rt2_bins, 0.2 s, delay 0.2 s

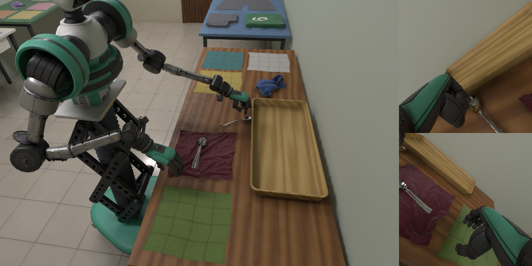R 334 -203 901, 9 1 -100, 100 0 9, 50, tips 15 14 124, 21 79 125, 4 79 125, -13 80 122, -28 81 110. L 607 274 831, 26 1 -97, -97 -4 -26, 0, tips 21 -44 81, 17 -48 125, 6 -43 74, -10 -41 66, -22 -39 60. Base. Camera 575 -858 1680, -14 74 -66, 99 15 -3

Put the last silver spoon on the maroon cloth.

0 128 128 128 128 128 128 123 128 128 128 128 128 128 128 128 128 128 128 128 128 128 128 128 128 121 128 128 128 255 128 128 128 128 128 128 128 128 128 128 128 128 128 128 128 128 128 128
